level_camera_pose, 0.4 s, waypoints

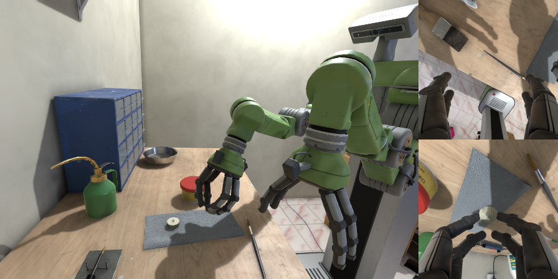R 17 312 460, -34 88 -34, 71 0 -70, 27, tips 18 -21 146, 18 22 146, -18 13 144, -18 -12 144. L 179 250 317, -7 100 -5, -56 0 83, 126, tips 18 74 147, 18 -74 147, -18 -74 147, -18 74 147. Camera 376, 2 29 96, 100 -5 0
R504578365466588466571500430027t500500500i500500500m500500500r500500500 L545562329493600495444500583126t500500500i500500500m500500500r500500500

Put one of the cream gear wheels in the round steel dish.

R501571372466588466571500430013t500506498i500490497r500500499
